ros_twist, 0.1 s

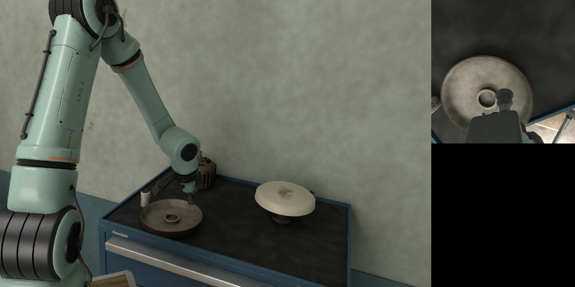R 514 -439 71, 17 -27 -95, -87 -50 -1, 40. Camera -298 -99 567, 85 -42 -34, -41 -91 8

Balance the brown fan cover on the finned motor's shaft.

twist: {linear: {x: 0.044, y: 0.182, z: -0.033}, angular: {x: 0.18, y: 0.00, z: 0.06}}
gripper: {position: 0.040}
